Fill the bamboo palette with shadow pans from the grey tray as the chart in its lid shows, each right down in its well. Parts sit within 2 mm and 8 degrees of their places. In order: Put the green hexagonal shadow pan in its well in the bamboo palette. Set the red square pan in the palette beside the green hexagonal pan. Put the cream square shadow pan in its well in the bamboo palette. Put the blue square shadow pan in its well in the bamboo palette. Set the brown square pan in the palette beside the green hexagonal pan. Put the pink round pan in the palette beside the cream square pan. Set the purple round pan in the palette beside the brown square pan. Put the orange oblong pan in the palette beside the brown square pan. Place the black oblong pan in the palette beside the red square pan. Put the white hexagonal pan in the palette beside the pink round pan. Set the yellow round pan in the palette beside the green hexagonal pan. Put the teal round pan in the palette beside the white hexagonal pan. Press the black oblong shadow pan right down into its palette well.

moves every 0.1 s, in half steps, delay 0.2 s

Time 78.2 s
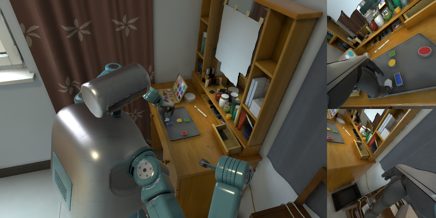C540 R560665348500600500576500565096t515488623i521606624m504606625e520666284 L507713488500600500422500437020t515477624i516429625m506456574e430659518

L500508500
L502504502
L503502504
L507500505t500501500
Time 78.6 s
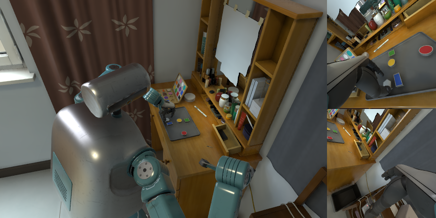C540 R560665348500600500576500565096t515488623i521606624m504606625e520666284 L507715488500600500422500437020t515477624i516429625m506456574e430660518

L510500508
L510500508
L506502507
L503502504
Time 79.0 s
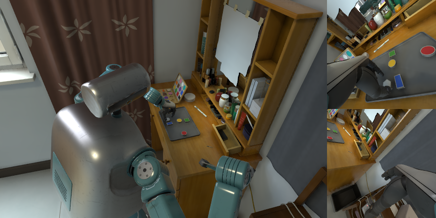C540 R560665348500600500576500565096t515488623i521606624m504606625e520666284 L509715490500600500422500437021t515478624i516429625m506456574e431660518

Lt501500500
Lt501500501
hold
hold
